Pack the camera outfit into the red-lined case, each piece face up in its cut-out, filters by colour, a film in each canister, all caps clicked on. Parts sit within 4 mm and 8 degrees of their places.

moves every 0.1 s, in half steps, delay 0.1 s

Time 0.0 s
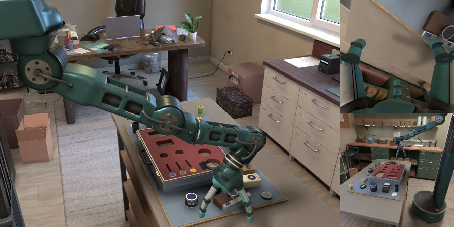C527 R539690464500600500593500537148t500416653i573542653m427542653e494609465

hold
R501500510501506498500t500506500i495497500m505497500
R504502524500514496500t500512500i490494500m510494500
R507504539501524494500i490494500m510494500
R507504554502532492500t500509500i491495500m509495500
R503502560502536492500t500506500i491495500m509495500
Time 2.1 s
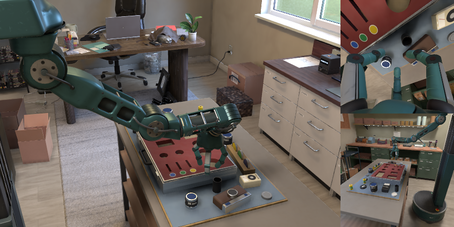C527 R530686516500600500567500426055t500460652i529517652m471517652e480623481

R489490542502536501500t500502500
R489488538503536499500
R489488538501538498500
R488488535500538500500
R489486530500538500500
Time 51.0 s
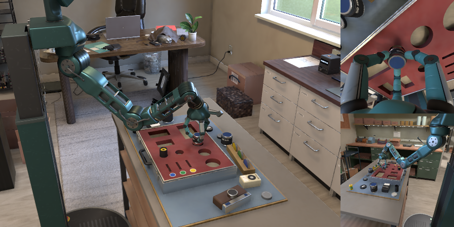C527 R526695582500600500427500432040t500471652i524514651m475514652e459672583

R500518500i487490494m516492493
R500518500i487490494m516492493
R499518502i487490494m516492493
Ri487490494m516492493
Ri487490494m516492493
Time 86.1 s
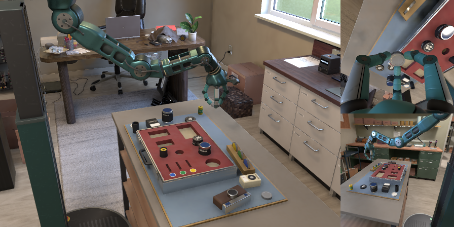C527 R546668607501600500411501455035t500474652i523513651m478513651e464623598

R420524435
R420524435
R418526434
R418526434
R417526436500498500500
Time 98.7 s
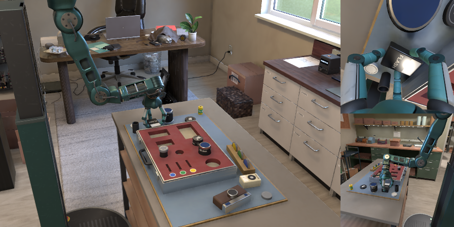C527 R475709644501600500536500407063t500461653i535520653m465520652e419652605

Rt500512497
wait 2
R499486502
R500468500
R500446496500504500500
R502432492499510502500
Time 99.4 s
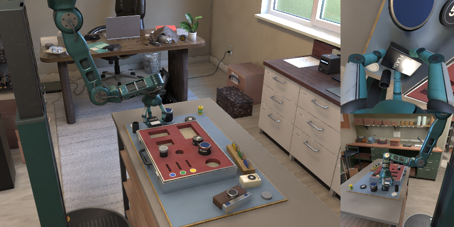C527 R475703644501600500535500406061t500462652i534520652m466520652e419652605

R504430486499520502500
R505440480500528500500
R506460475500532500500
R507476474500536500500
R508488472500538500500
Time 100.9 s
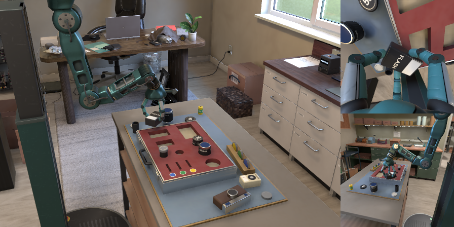C527 R480689623500600500444500417061t500462652i534520652m466520652e409654599

R508500472498538499500
R507500474500536500500
R507502474500536500500i484492495m516492495
R507502474498536499500i484492495m516492495
R507502474498534499500i484492495m516492495
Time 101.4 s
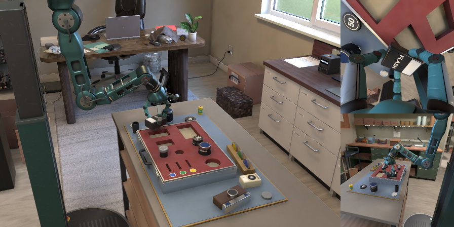C527 R482690616500600500421500439061t500462652i534520652m466520652e407654598

R506502475500532500500i484492495m516492495
R505504477500530500500i484493495m516492495
R505506480498526499500i484493495m516493495
R505508484498520499500i484493495m516493495
R503508488500516500500i484493495m516493495
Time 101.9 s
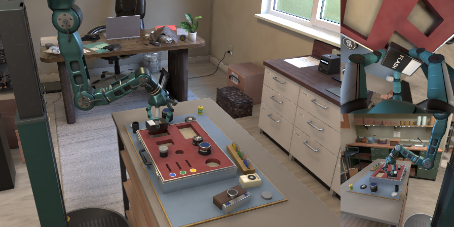C527 R484691609500600500407500464061t500462652i534520652m466520652e405654598

R502506492500510500500i484493495m516493496
R500504496i484493495m516493496
Ri484493495m516493495
Ri484493495m516493495
Ri484493495m516493495
Ri484493495m516493495
Ri484493495m516493495
Ri484493495m516493495
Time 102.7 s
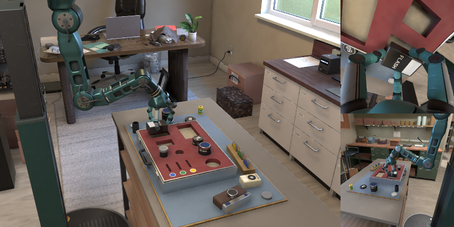C527 R484692608500600500405500468061t500462652i534520652m466520652e404654598

Ri484493495m516493495
R500498500500502500500i484493495m516493495
Ri484493495m516493495
Ri484493495m516493496
R500500500i484493495m516493496
R504504498i484493495m516493495
R509508494499500502500i484493495m516493495
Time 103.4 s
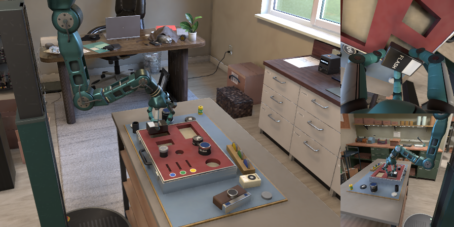C527 R484692608501600500405500469061t500462652i534519652m466520652e404654598

R510508492i484493495m516493495
R509508494500502500500i484493495m516493495
R505506496i484493495m516493495
R501506498i484493495m516493495
R500508500i484493495m516493495
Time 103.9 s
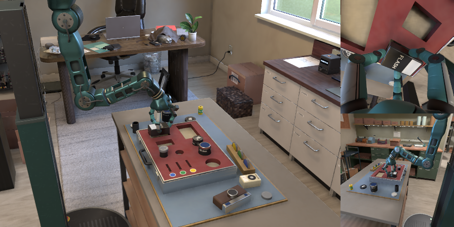C527 R486695606500600500405500470061t500462652i534519652m466520652e406654598

R500512500i484494495m516493495
R500514500i484494495m516493495
R500516500i484494495m516493495
R499516502i484494496m516493496
R499516502i484494496m516494496
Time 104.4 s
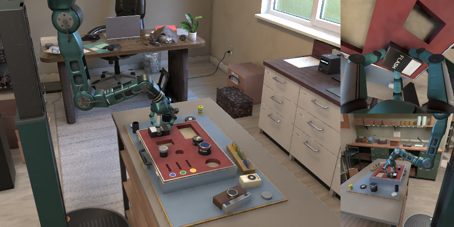C527 R486699606500600500405500470061t500462652i534520652m466520652e405654598

R500510500i483494495m516494495
Ri483494495m516494495
Ri483494495m516494495
Ri483494495m516494495
Ri483494495m516494496
Ri483494495m516494496
Rt500508498i487495497m512495497
Rt500503499i496498499m504498499
Rt500499500i501500500m499500500
Rt500499500i501501500
Rt500498500i501501500m499501500
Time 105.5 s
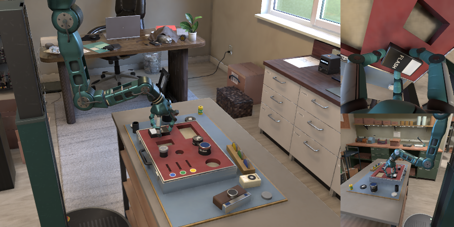C527 R486700606500600499405500470064t500461652i535520652m464521652e404654598

Rt500498500i502501500m498501500
Rt500495500i504502500m496502500
Rt500495500
Ri502501500m498501500
hold
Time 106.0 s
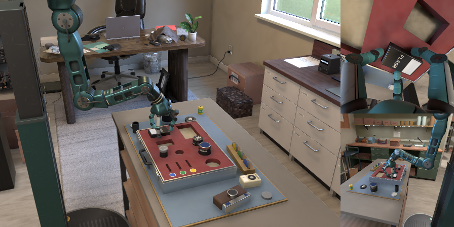C527 R486700606500600499405500470073t500455652i539522652m461523652e405654598

hold
hold
R497488501
R495474504500498500500
R485462514500492500500
R471456525500484500500
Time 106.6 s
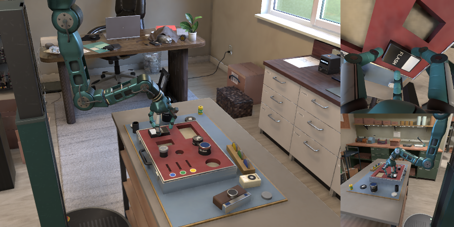C527 R485695608500600500405500468074t500455652i539522652m461523652e404654598

R452466537499474502500
R441480548501468503500
R434496556502466501500
R431506556502464501500
R432512555502464501500
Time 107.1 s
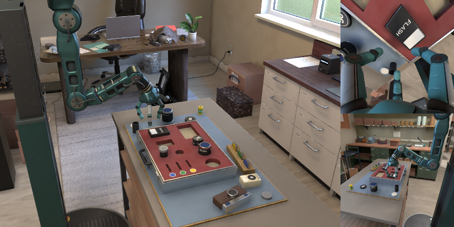C527 R471691619500600499416500445074t500455652i539522652m461523652e397655597

R435516554502466501500
R441520548500470500500
R450520540500474500500
R466518529502480501500
R480514518502488501500
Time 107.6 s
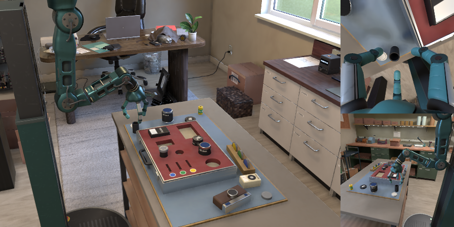C527 R455696632500600499437500423074t500455652i539522652m461523652e385653591

R490506508
hold
hold
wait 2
R501516503t500505500i495497500m504497500
R501532503t500511500i491495500m509495500
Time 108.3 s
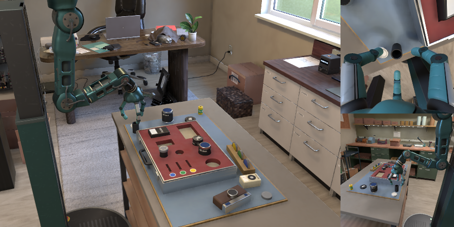C527 R453697633500600500438500421073t500455652i539522652m461523652e385653591

R500536500t500512500i490494500m510494500
R500530500502500501500t500502500i496498500m503498500
R500524500t500512497i483490495m516491495
R500518500t500503500i497499500m503499500
R500510500t500508498i490494497m510494497
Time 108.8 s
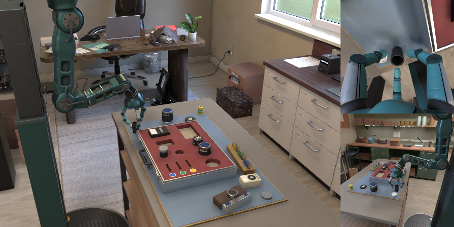C527 R454705633499600500438500421051t500465652i528516652m471517652e384653590

R500504500t500516495i482490492m518489493
Rt500498501i504502502m497502502
Rt500493503i509505504m492505504
Rt500491503i511507504m490506504
Rt500495501i506503501m494503501
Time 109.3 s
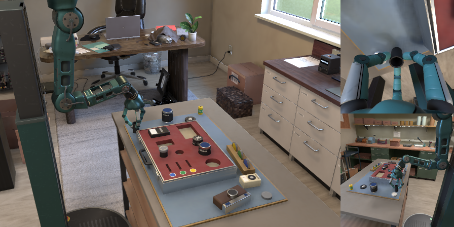C527 R454706633500600500438500421038t500471651i523513651m477513651e384653590

Rt500499500i502501500m499501500
Rt500501500
Rt500503500i497498500m503498500
Rt500505500i495497500m505497500
Rt500506500
Rt500505500i495497500m505497500
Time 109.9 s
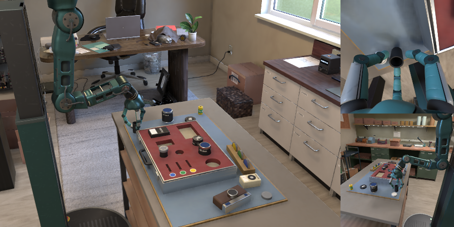C527 R453706633500600500438500421042t500471653i525515653m475515653e384653590

Rt500505500i495497500m505497500
Rt500503499i496498499m504498499
Rt500506498i492496497m508496497
Rt500502499i498499499m502499499
Rt500504499i494497498m506497498
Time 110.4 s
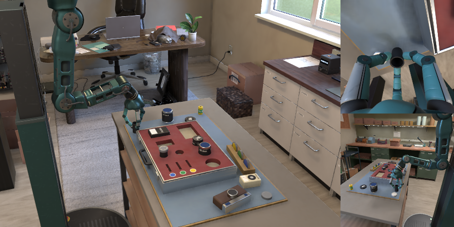C527 R454706633500600500438500421030t500476652i520512652m480512652e384653590

Rt500505498i493496497m507496497
hold
hold
R500488500
R501472498
R507450492i494496498
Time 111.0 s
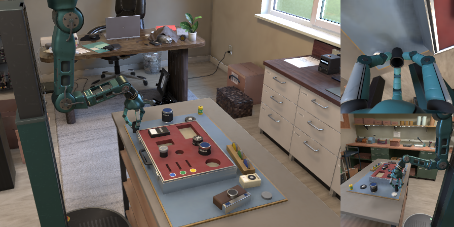C527 R453705633499600500438500421029t500477652i520511652m480511652e384653590

R512434484
R523426470
R535430453
R546446439
R554466430
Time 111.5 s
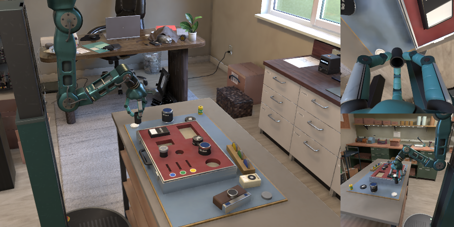C527 R458688627500600501438500422029t500477652i520511652m480511652e388654594

R558484423497498501500
R560496420
R559502419
R560504420500500500500
R560504420
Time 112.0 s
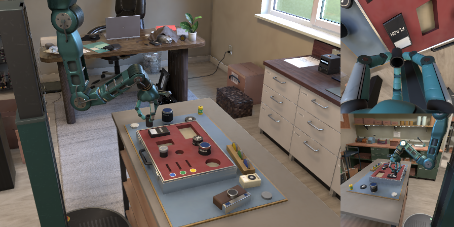C527 R474684606499600500439500421029t500477652i520511652m480511652e404654597

R561504418
R560504420498498499500
R560504420
R559506419
R558508420
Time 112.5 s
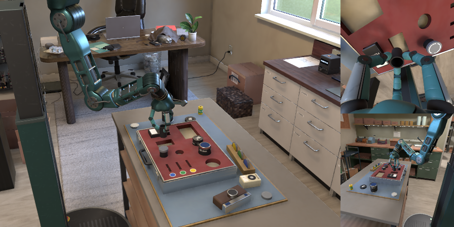C527 R492685582499600500440500420029t500477652i520511652m480511652e425650587

R552510429
R545510441
R531510460
R516508477
R506506490
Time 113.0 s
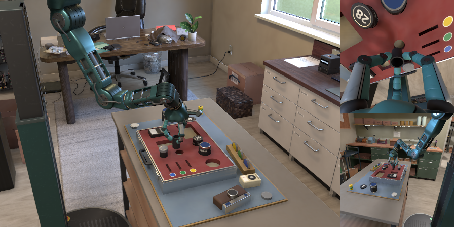C527 R503688566499600500439500420029t500477652i520511652m480511652e435644580

hold
hold
hold
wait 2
Ri494496497m506496498
hold
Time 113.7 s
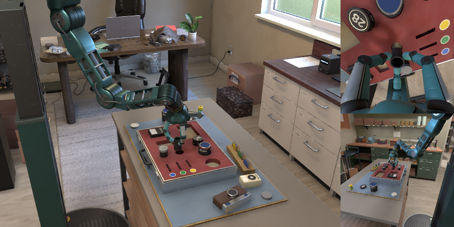C527 R504689565500600500439500420029t500477652i520511652m480511652e435644579

hold
R503504502500498500500
R506508501
R509508501499500497500
R509508501499500497500
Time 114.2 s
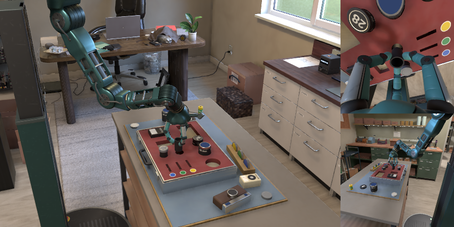C527 R505690565500600500440500420029t500477652i519511652m480511652e436644579

R504508500i494496497m506495497
R503508499i494496497m506495497
R500510500m506495497
R500512500i494496498m506495498
R499516502i494496498m506495498
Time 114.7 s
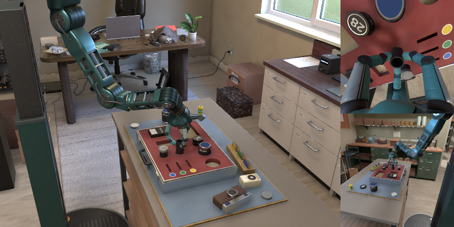C527 R506693565501600500440500420029t500477652i519511652m480511652e436644579

R499518502i494496498m506495498
R500520500i494495497m506495497
R500520500i494495497m506495497
R500512500i494495497m506495497
Ri494495497m506495497
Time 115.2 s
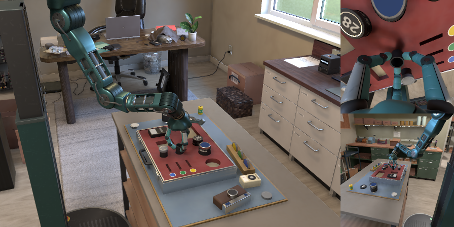C527 R506697565501600500440500420029t500477652i519511652m480511652e435644580

Ri494495497m506495497
Ri494495497m506495497
Ri494495497m505495497
Ri494495498m505495497
Rt500504499i496497498m504496498
Rt500501500i499499500m502499500
Rt500499500i501500500m499500500
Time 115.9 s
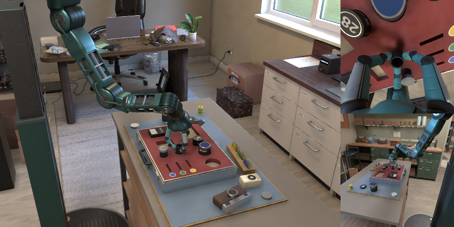C527 R506697565501600500440500420029t500477652i520511652m480511652e435644580

Rt500499500
Rt500498500i502501500m498501500
Rt500497500m498501500
Rt500497500i503502500m497502500
Ri503502500m497502500
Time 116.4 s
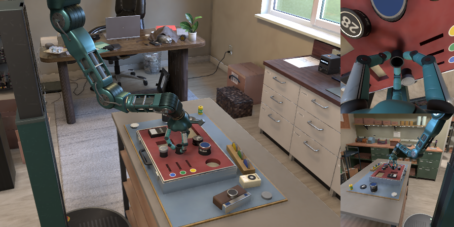C527 R506697565501600500440500420034t500474652i522512653m478513653e435644580

hold
Rt500499500
hold
hold
R500486500t500495500i505503500m495503500
R499470502t500489500i510506500m491505500
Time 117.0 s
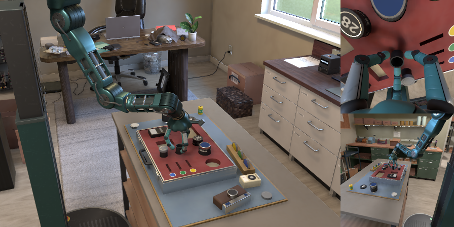C527 R506697565501600500440500420040t500471652i525514653m475514653e435644580

R498456515t500485500i513508500m487508500
R494450536
R492458563
R490474583
R488490598
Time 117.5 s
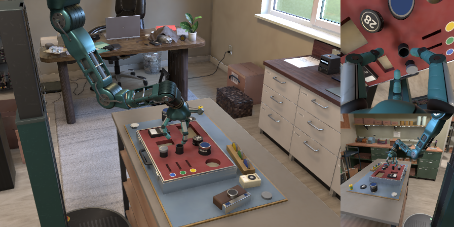C527 R505687572501600500440500420071t500456652i538522653m462522653e434645583

R487500607
R486506608500502500500
R485508606
R485506606
R486506608
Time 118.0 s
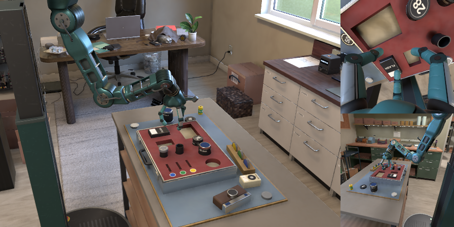C527 R501687600501600499439500420072t500456652i538522653m462522653e428649594

R486506608
R486506608502502501500
R487506607
R487506607
R485506606
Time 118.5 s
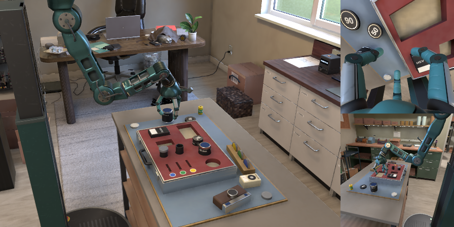C527 R497688629500600499439499421072t500456652i538522653m462522653e425650603

R486508604
R488510593
R489514580
R493514554
R495512532
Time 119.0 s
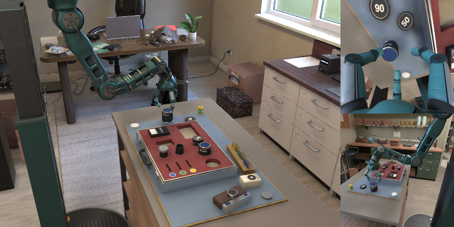C527 R494691657500600499439499421072t500456652i538522653m462522653e426648613

R497506512
hold
R500500500
hold
hold
R500518500500502500500
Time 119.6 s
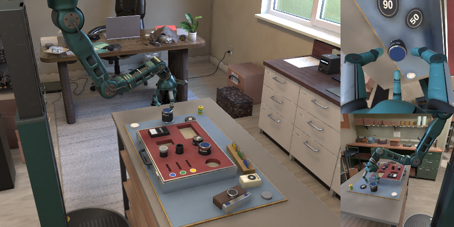C527 R493692660500600500439500421072t500456652i538522653m462522653e426648614

R500534500
R498538499
R498532499502500501500
R500526500
R501520498
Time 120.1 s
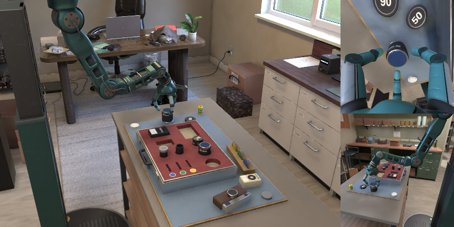C527 R493700660500600500438500422072t500456652i538522653m462522653e425649613

R501512498
R500504500
hold
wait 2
Rt500505500i495497500m505497500
Rt500511500i491495500m509495500
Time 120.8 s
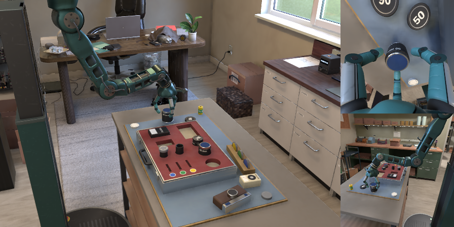C527 R493703660500600500438500422072t500456652i538522653m462522653e425649613

Rt500504500i495497499m505497499
Rt500501500i499499500m501499500
Rt500503500i497498500m503498500
Rt500507499i493496499m507496499
Rt500512497i486492496m514492496
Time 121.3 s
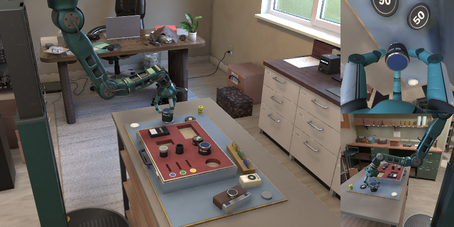C527 R493702660500600500438500422059t500462652i532519652m467519653e425649613

Rt500502499i497498499m503498499
Rt500507498i491495497m509495497
Rt500512496i485491494m516491494
Rt500514496i482490493m519489493
Rt500514496
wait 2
R501488494
R507474485
R514454469500502500500
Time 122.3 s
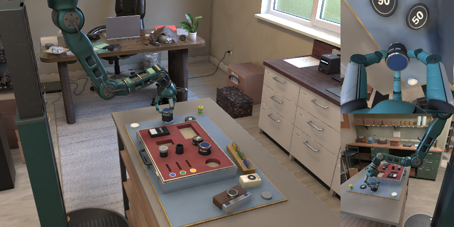C527 R493701659499600500438500422052t500466652i529517652m470517652e425649613

R519438453t500513496i484491494m517490494
R525432436500502500500
R529432424500504500500
R530434420
R531436418498502499500
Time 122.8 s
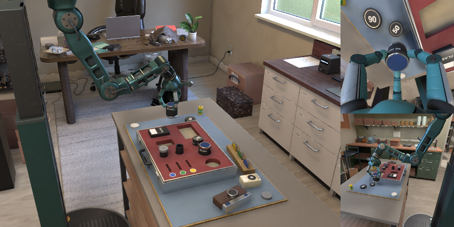C527 R500685643500600501436500423052t500465652i530517652m470517652e428648609

R533438419498504499500
R531438418
R532438416500502500500
R532438416499504502500
R531438418
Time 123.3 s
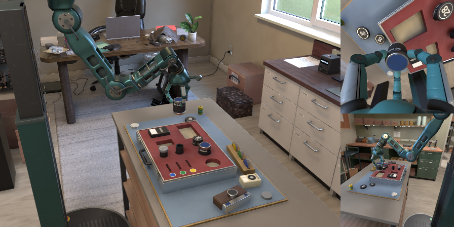C527 R508669621500600501434501425052t500465652i530517652m470517652e438645602

R531438418500502500500
R531438418500504500500
R531436418
R531436418500504500500
R532438416
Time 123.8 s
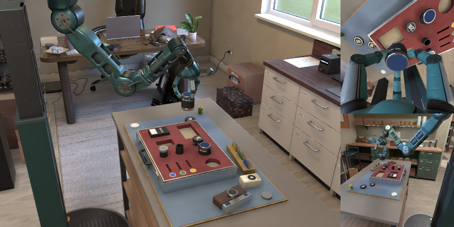C527 R518651596500600501431501427052t500465652i530517652m470517652e454634590

R531438418498502499500
R531436418498504499500
R531438418
R530438420500502500500
R531436418498504499500
